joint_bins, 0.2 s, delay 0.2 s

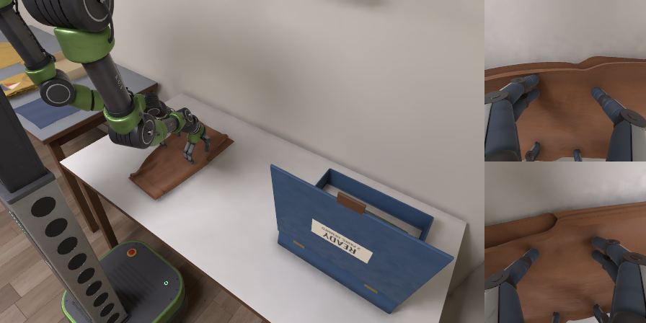R joints -24 7 60 -31 -34 -133, 503 -71 26, 0 0 -100, -100 4 0, 81, tips 0 -50 146, 12 48 147, -12 48 147. L joints -19 4 64 -26 -33 -140, 499 102 27, 0 0 -100, 100 4 0, 80, tips 0 49 146, 12 -48 147, -12 -48 147. Torso joints 843. Base. Camera -228 -872 965, 59 45 -67, 62 -78 2

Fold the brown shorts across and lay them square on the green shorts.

128 129 124 126 130 130 164 128 128 128 128 128 128 128 128 128 128 129 126 127 130 129 163 128 128 128 128 128 128 128 128 128 128 128 128 128
